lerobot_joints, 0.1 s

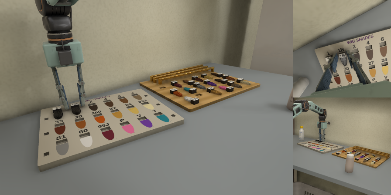R joints -11 63 -5 42 4 73 18, 719 103 44, 5 -1 -100, -19 -98 0, 36. Torso joints 351. Base. Camera 153 236 275, 73 -55 -40, -61 -79 -4
{"j1.pos": -10.8, "j2.pos": 63.0, "j3.pos": -5.4, "j4.pos": 41.7, "j5.pos": 4.1, "j6.pos": 72.7, "j7.pos": 18.0, "grip.pos": 26, "t1.pos": 351.1, "forward.pos": 0.0, "left.pos": 0.0, "turn_left.pos": 0.0}

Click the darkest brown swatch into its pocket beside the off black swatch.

{"j1.pos": -10.8, "j2.pos": 63.3, "j3.pos": -5.4, "j4.pos": 41.2, "j5.pos": 4.2, "j6.pos": 73.1, "j7.pos": 18.0, "grip.pos": 26, "t1.pos": 351.1, "forward.pos": -0.2, "left.pos": -0.1, "turn_left.pos": 0.0}
